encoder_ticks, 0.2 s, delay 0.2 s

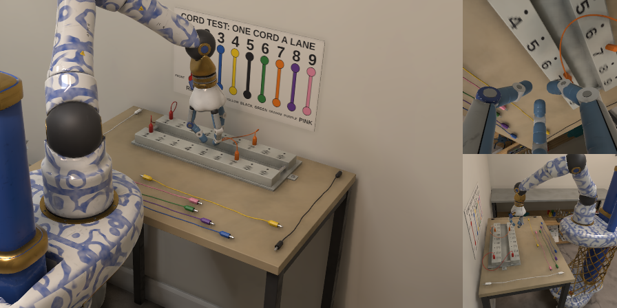R joints -41 47 -61 111 48 47 24, 509 -65 109, 7 -13 -99, 38 -91 15, 24, tips 0 -21 146, 17 10 146, -17 10 146. Torso joints 528. Base. Camera -867 -802 940, 78 39 -49, 47 -88 5
1584,2581,1360,3308,2593,2578,2321,24,0,-21,146,17,10,146,-17,10,146,528,0,0,2048

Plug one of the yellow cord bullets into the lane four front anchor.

1553,2499,1388,3444,2677,2634,2426,24,0,-20,146,18,10,146,-17,11,146,528,0,0,2048
